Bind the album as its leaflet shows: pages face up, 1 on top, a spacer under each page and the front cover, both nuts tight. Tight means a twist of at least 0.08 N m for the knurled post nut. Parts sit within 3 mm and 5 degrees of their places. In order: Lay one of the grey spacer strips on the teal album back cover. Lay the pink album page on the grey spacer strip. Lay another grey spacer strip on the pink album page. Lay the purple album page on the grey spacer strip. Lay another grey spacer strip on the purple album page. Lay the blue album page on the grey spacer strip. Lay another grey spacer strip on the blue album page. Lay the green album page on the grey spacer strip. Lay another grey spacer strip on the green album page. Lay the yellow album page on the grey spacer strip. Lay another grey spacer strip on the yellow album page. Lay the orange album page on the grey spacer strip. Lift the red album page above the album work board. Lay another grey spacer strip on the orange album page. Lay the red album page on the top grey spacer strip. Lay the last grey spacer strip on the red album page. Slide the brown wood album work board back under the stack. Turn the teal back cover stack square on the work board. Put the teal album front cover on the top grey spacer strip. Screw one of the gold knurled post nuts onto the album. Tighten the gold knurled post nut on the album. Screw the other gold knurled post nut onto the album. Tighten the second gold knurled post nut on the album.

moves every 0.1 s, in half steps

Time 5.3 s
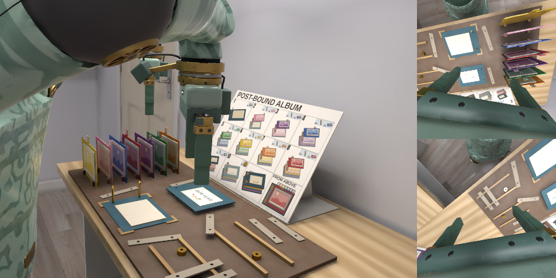C514 R500546382500600499485501599110e485491311 L467541479500600499485501599110e413492527

hold
hold
L504502498498500499500
L509506494495500496500
L516508492495500494500
R498498499 L523512490492498491500
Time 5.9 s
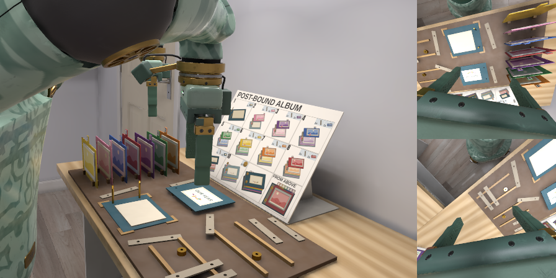C514 R500546382500600499485501599110e485491312 L470542477504600496485504599110e414493528

L531516486490498487500
L538520483486500485500
L544520481484500481500
L553522480482498477500
L558522479482500474500
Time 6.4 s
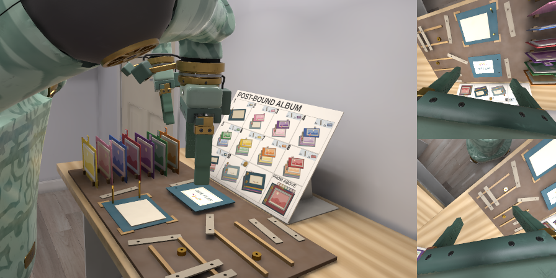C514 R500546382500600499485501599110e485491311 L482548472520597483486520597110e417499530

L566520479480500470500e508544513
L572516481478500466500e508552513
L574514485479500462500e499552514
L573508490480502457500e496550512
Re500500500 L574502495480502453500e489550512
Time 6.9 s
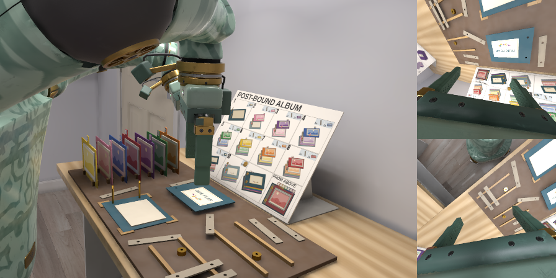C514 R500546382500600499485501599110e485491311 L500552469545583467495539592110e419511533

Re500500500 L573494503482504447500e484550511
L568484509489506442500e477550510
L565466516498510433500e477544508
L560444520508516423500e475538506
L548422523522520414500e474534505
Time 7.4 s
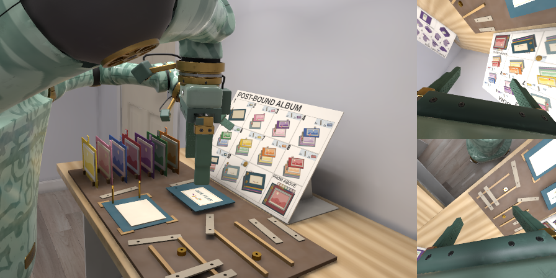C514 R500546382500600499485501599110e485491311 L520543472581539456531534589110e414522535

L532406524538522406500e475528504
L517392520551524398500e479524502
L498388513563524397500
L478390506572520394500
L460402500578518393500
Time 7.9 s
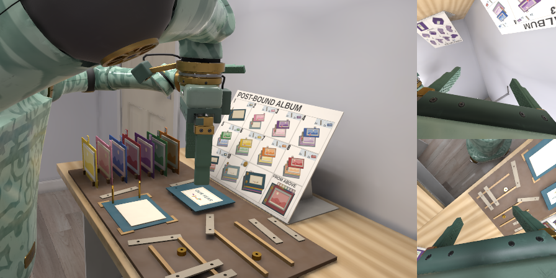C514 R500546382499600499485501599110e485491311 L519516475582487444541446573110e409527535

L446422495584516395500
L437446488584516398500e486512499
L432472484585516404500e484514501
L431500485584516408500e484508501
L433520489583518413500e487500500
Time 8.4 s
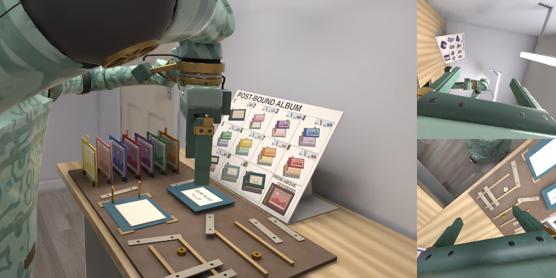C514 R500546382499600499485501599110e485491311 L502508472553480418471404505110e404529536

L435540496583522420500e488504499
L439554504579524429500e490500500
L446566515574524438500e490498500
L452570524571526446500e493498500
L456570532566528455500e496500499
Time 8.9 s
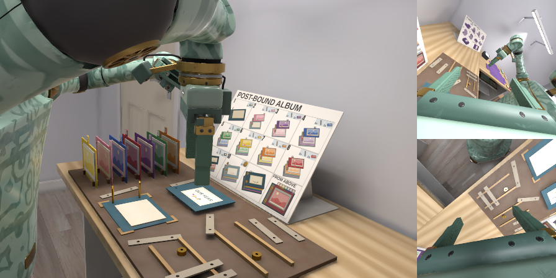C514 R500546382499600499485501599110e485491311 L488524476531517406421451465110e400528536

R497498500 L457564540560528463500e496498499
L461562546557528468500e493498500
L467556548551526476500e493500500
L468548549546524482500e500502500
L470540547541522486500e500500500
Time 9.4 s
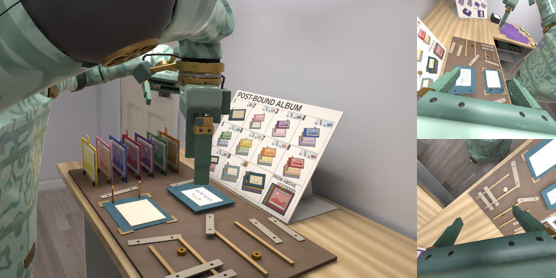C514 R500546382500600499485501599110e485491311 L480538487520549415406486469110e398527536

L474534545533520490500e500500500
L477526540529518492500e496500499
L479520534524514495500e500498500
L481516528520510497500e500498500
L487512520514508498500e500500500
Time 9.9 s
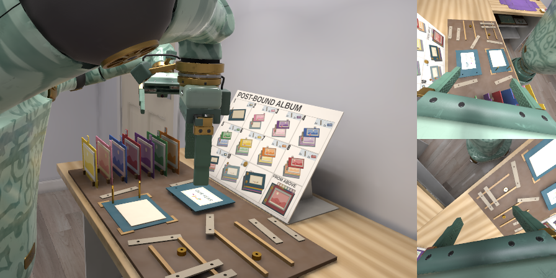C514 R500546382499600499485501599110e485491311 L474545498513568428402499482110e397527536

L489506514511506498500
L491502508506504499500
hold
hold
L498500499 B500500501
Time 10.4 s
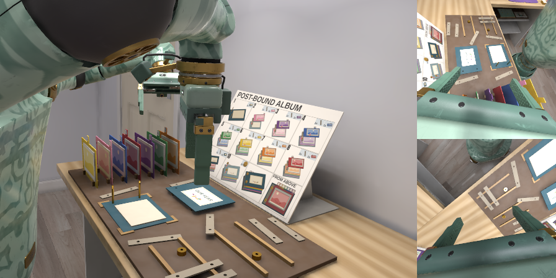C514 R500546382499600499485501599110e485491311 L473546500511570430401500484110e397526536

B499501509
B498501523
L498500503500500500500 B498502539
L499500502 B497503552
B496504562
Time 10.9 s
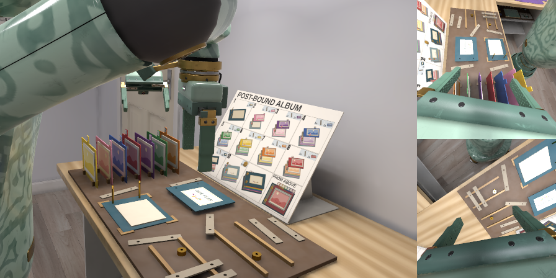C514 R499546398499600499472501596110e492491323 L457546511520570432404500471110e380526537

B495504567
B495504569
B495504565
B496504557
B497503546
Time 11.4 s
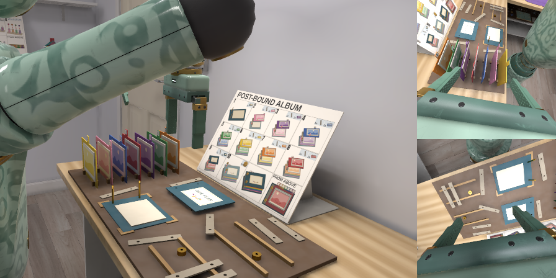C514 R492546427500600499451501587110e503491353 L425546526536570439414500450110e344526533

B498502530
B499501514
hold
hold
hold
hold
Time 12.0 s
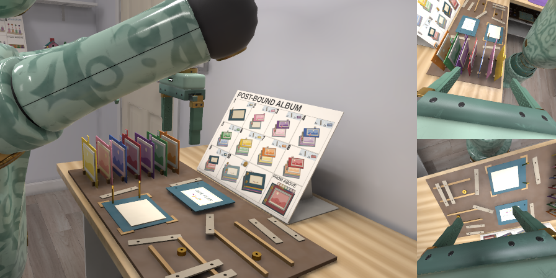C514 R490546431500600499447501585110e504491360 L419546528538571440416500447110e335526531

R494522491500504500460 L498514499500500500460e494472498
R489546482500508500460e505512494 L498532499500500500460e486456492
R483570472500512500460e516538482 L498544499500500500460e492460494
R480584467501516498470 L498548499501502498460e494480495
R479596464500518500500 L501544498500502500460
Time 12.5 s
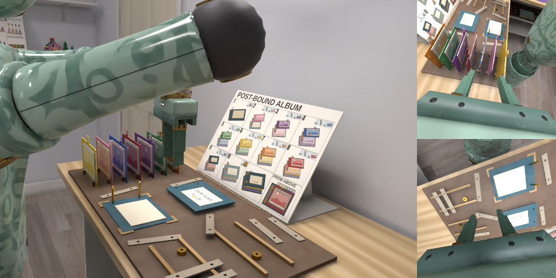C514 R487560426500600499455501589040e507498356 L419555528537570440415500447036e333519530

R478596463500518500500 L500530500500500500488
R478592463502516501500 L498518499
R480584467502514501500 L498504499
R483568472500512500500
R487546480501508498500
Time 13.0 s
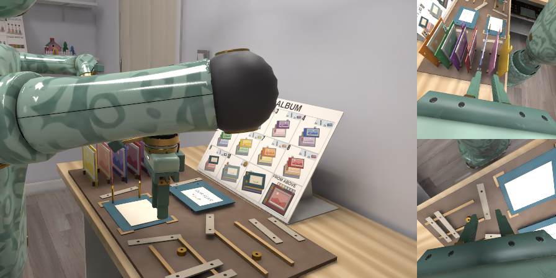C514 R481584417500600499468500595040e511512352 L420559528537570440415500447024e333519530

R494522491501504498500
R497506498500502500500
hold
hold
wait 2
L498498499
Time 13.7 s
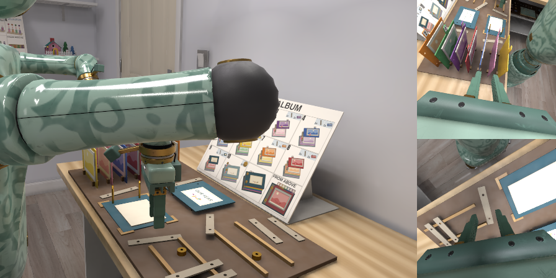C514 R481586416500600500470500595040e511513352 L419559528537570440415500447024e333519530

hold
hold
L498498499
hold
hold
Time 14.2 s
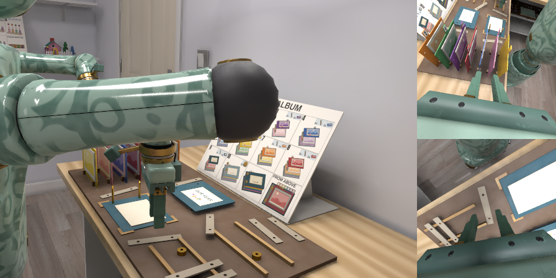C514 R481586416500600500470500595040e511513352 L419559528537570440415500447024e333518530

R497520498500500500484 L495514476
R494538498500498500500 L495530454
R494542498 L502542444
R497536498 L511548446
R497530498 L514544455
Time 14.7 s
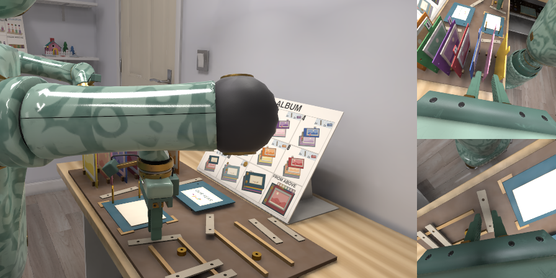C514 R480595415500600500469500595024e512518354 L420568517537571440415500448024e332515529

R498522499 L514532468
R498512499 L509516482
hold
L500500500
R500504500500500500476 L500500500500500500476
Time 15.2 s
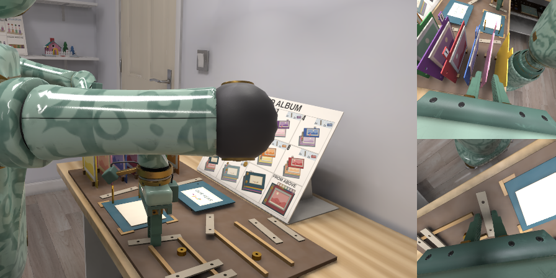C514 R479597415500600500469500595024e512520354 L422572513537571440415500447024e333518530

hold
hold
hold
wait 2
R499500502 L498494499
R495480506500498500500 L498472499
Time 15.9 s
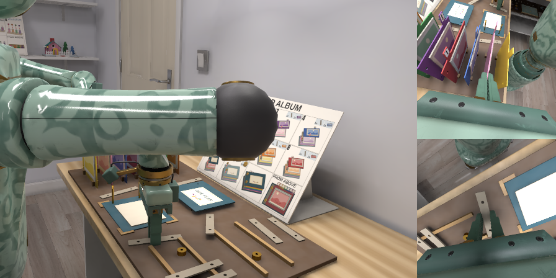C514 R479597415500600499469501595017e512520354 L422572513537570440415500447001e333518530

R488458519500496500500 L498444499
R472454547500490500500 L497416500498498503500
R458464576500484500500 L500402500494496508500
R451472591500482500500 L502408501486492515500e512538511
R450472593502482501500 L500424503480486523500e535606524
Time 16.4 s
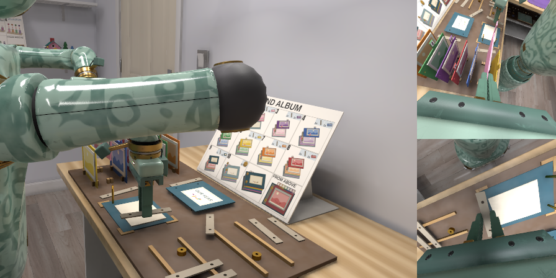C514 R471588430501600499460501591017e510514372 L422551513535570438417492445001e333517530

R450472590502482501500 L500438503477482528500e555620526
R453474585503484500500 L503454502477482528500e557580520
R464480568503486500500 L506466499477484528500e546538515
R475484546502490501500 L504476498477484528500
R488490523 L503486500477484528500
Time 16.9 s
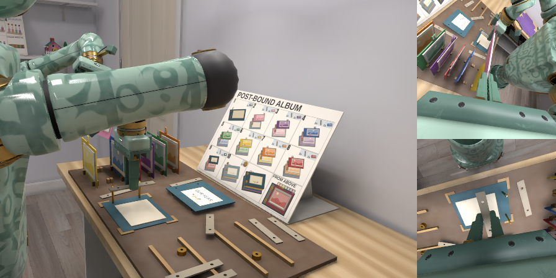C514 R461582450500600499448501585017e503511393 L423539514528565429433460438001e345535535

L503496502478484526500
R500500500 L504498501478484526500
L503498500475484526500
L503500502477484528500
L503500502478484526500
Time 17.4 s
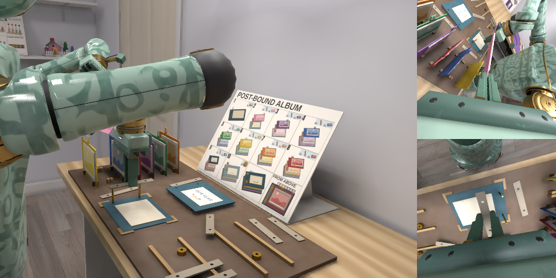C514 R460582451500600500447500585017e502511393 L424539514524555420456432441001e349538535

L503498502478484526500
L503498502478484526500
L503500502480484527500
L504500501480484527500
L506502502477484528500
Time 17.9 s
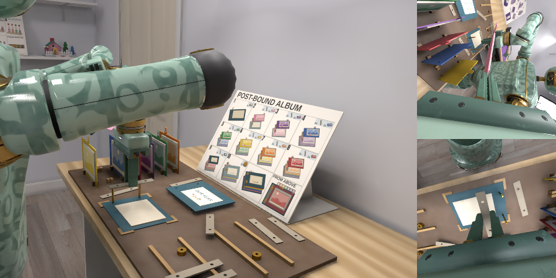C514 R460582451500600500447500585017e502511393 L425539515524545414481415450001e350541535

L505504504478484526500
L505508504478484526500
L503508502477484528500
L505512504478484526500
L505514504480484527500
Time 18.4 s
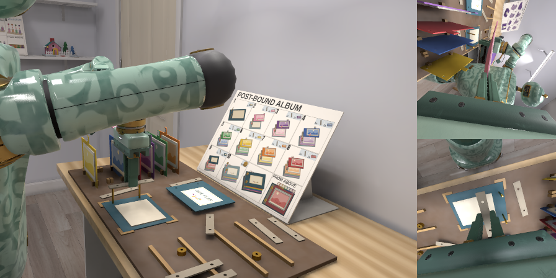C514 R460582451500600500447500585017e502511393 L426541516527531409513405471001e349543534

L505518504480484527500
L505518504480486523500
L503510502488490513500
L500502500496496505500
hold
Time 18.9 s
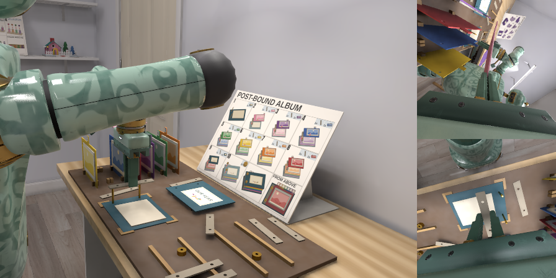C514 R460582451500600500447500585017e502511393 L427545517532524408531406486001e347544533

hold
R488504519
R478506536501498498500
R475508544
R478508539503500500500
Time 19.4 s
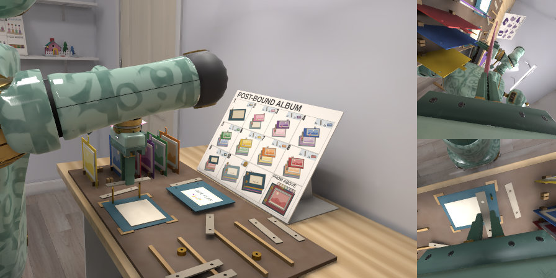C514 R457583457501600500447501585017e499512400 L427545517532524408531406486001e347544534

R486510522
R495510506
R500510500
R500510497
R498506499
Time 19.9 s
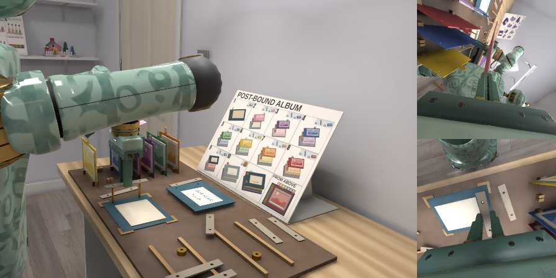C514 R455586460501600501447500585017e497514403 L427545517532525408531406486001e347544534

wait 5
R498498499
hold
hold
hold
R500514500
R500530500
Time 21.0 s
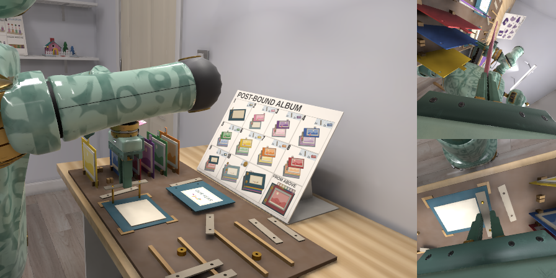C514 R455587460501600501447500585017e497515403 L427545517532524408531406486001e347544533

R498538499
R500538497
R498532499
R500522500
R500510500
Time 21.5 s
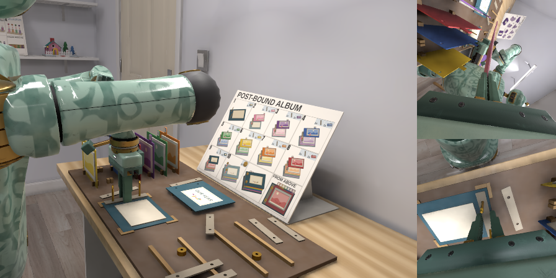C514 R455596460501600501447500585017e497521404 L427545517532525408531406486001e347544533

R498504499500500500510
R498500499500500500504
R500496497
R501474496
R501448498500502500500
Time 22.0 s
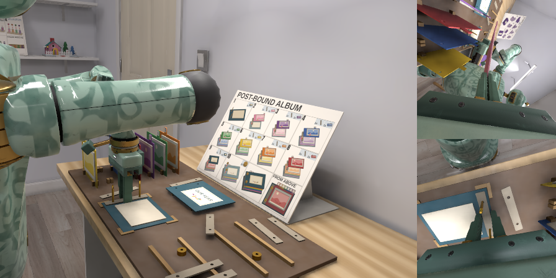C514 R455596460501600501447500585021e497519404 L427545517532524408531406486001e347544534

R504428495500510503500
R510422490501518506540e513468472
R516434485500528510540
R518450483499534512540
R516460485499536512539
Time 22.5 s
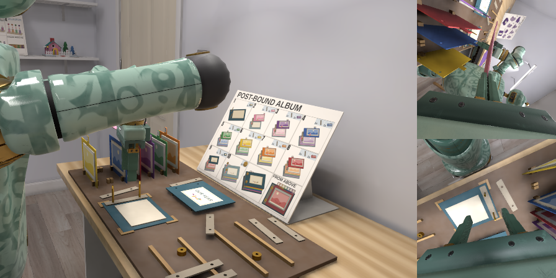C514 R458578458495600502462497592065e501512396 L427545517532524408531406486001e347544533

R518462486499536512500
R519462484500536513500
R519460484500536513500 L504500495
R518462483499536512500 L513502480500502500500
R518462486499536512500 L524506461500504500500
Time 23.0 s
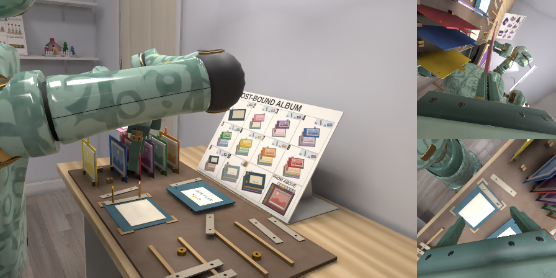C514 R463567454484599505499495600100e506511386 L429545516532524408531406486001e348545533

R519462484502536511500 L540510440500506500500
R521460486502536511500 L552514424500508500500e549550494
R519460484500534513500 L557516418498510499500
R518462486499536512500 L558516416498508499500
R518462486499536512500 L557516415500508500500
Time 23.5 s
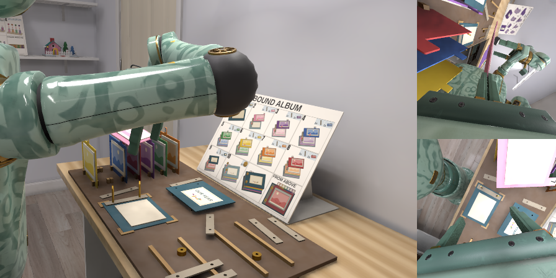C514 R469556450477596512533496594100e509511376 L442549496524524406530406484001e361557532

R518460486500534513500 L557516415500508500500
R518462486502534511500 L558516413498508499500
R517468488500530510500 L558516416498508499500
R510480493501518506500 L556516419501508498500
L551516426501508498500
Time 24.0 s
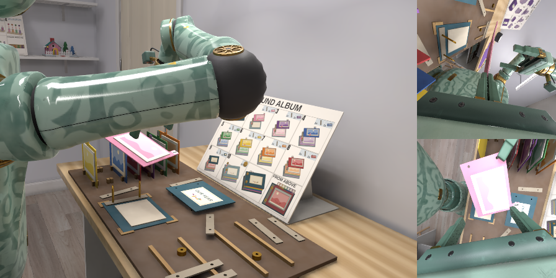C514 R473548447472594520557500582100e510510368 L458554474516524404528406481001e381566527

R500500500500500500500 L540512440
L528508459500502500500
L514504481
L505500494500500500500
hold
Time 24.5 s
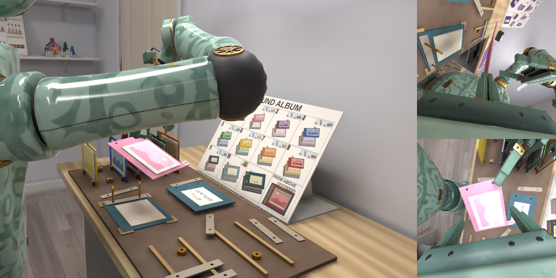C514 R473548447472594519558500582100e510510368 L464556464513524404528406480001e389568523

hold
R493520502500500500495
R488542506
R487552508
R487550508500498500500
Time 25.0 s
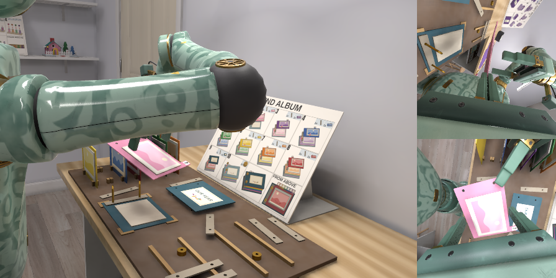C514 R471557448472594519557500582095e510514370 L464556464513524404528406480001e389568523

R488538506
R492524504
R496512502
R497504500
L498498499
hold
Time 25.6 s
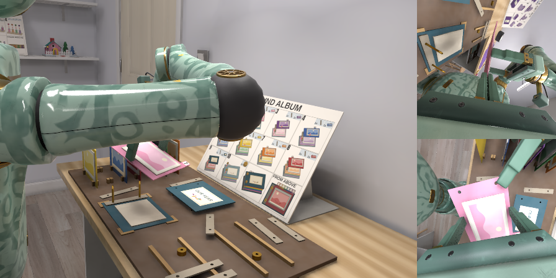C514 R470562449472594519557500582095e511518371 L464556464513525404528406480001e389568523

R498500499500500500460
R498500499500500500460
R498500499498500499460
R498500499498500499490
R498500499500500500490
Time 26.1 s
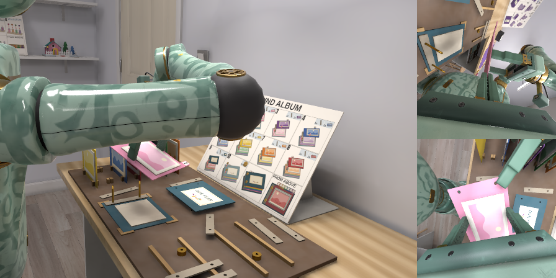C514 R470561449472594519557500582083e511517371 L464556464513525404528406480001e389568523

R498500499500500500490
L498498499500500500521
hold
hold
R500498500 L500500500
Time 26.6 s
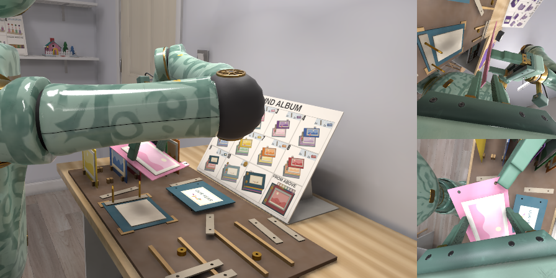C514 R470562449472594519557500582083e511518371 L464556464513525404528406480022e389568523

L499498504
L495494524
R498502499498502499500 L490488547
R496518495493510492500 L475484566500496500500
R494536491487520488500 L459482577500494500500
